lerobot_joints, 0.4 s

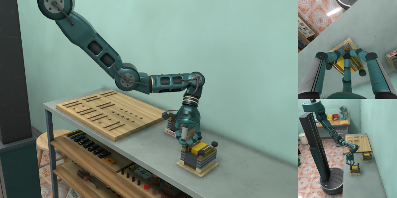R joints 31 37 57 -38 -110 -71, 442 -296 106, -1 0 -100, 85 53 0, 18, tips 0 -17 152, 14 8 152, -16 9 153. Torso joints 824. Base. Camera -315 -943 665, 61 71 -36, 77 -64 5
{"j1.pos": 31.5, "j2.pos": 36.8, "j3.pos": 56.7, "j4.pos": -37.7, "j5.pos": -109.7, "j6.pos": -71.4, "grip.pos": 12, "thumb_x.pos": 0.0, "thumb_y.pos": -17.3, "thumb_z.pos": 151.9, "index_x.pos": 14.3, "index_y.pos": 8.3, "index_z.pos": 151.9, "middle_x.pos": -15.7, "middle_y.pos": 9.0, "middle_z.pos": 152.6, "t1.pos": 824.1, "forward.pos": 0.0, "left.pos": 0.0, "turn_left.pos": 0.0}

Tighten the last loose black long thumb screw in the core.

{"j1.pos": 31.7, "j2.pos": 36.9, "j3.pos": 56.5, "j4.pos": -37.5, "j5.pos": -109.8, "j6.pos": -71.3, "grip.pos": 16, "thumb_x.pos": 0.0, "thumb_y.pos": -20.3, "thumb_z.pos": 151.1, "index_x.pos": 17.2, "index_y.pos": 9.4, "index_z.pos": 151.5, "middle_x.pos": -18.6, "middle_y.pos": 10.2, "middle_z.pos": 152.1, "t1.pos": 824.2, "forward.pos": 0.0, "left.pos": 0.0, "turn_left.pos": 0.0}
